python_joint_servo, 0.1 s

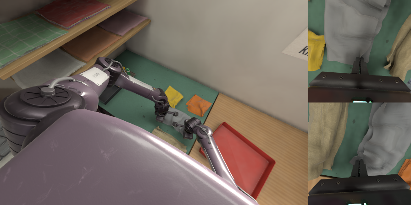R joints 16 3 -46 63 -24 -63 132, 433 12 20, 12 5 -99, 89 43 13, 2. L joints 55 35 -108 77 -40 -24 -128, 432 195 19, 13 1 -99, -96 -26 -13, 2. Torso joints 942. Base. Head 35 59. Camera 111 40 837, 42 29 -86, 57 -82 0
right.servo_j([0.279, 0.060, -0.797, 1.108, -0.422, -1.103, 2.301])
right.gripper.move(0.002)
left.servo_j([0.965, 0.608, -1.882, 1.336, -0.696, -0.418, -2.242])
left.gripper.move(0.002)
torso.move(0.942)
base.move(0.000, 0.000, 0.000)
head.move(0.608, 1.037)

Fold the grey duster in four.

right.servo_j([0.284, 0.050, -0.799, 1.076, -0.412, -1.078, 2.294])
right.gripper.move(0.000)
left.servo_j([0.959, 0.584, -1.883, 1.303, -0.709, -0.422, -2.234])
left.gripper.move(0.000)
